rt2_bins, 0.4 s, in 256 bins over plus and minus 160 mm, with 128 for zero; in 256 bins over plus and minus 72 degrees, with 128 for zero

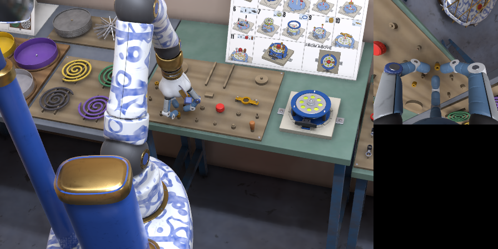R 431 -77 32, 1 -1 -100, 1 100 -1, 22, tips 0 -21 132, 16 9 132, -16 9 132. Base. Camera -878 -301 1317, 69 11 -71, 5 -99 -10

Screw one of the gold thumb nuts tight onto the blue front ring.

0 128 131 128 128 128 129 212 128 128 129 129 129 129 127 129 129 128 128 128
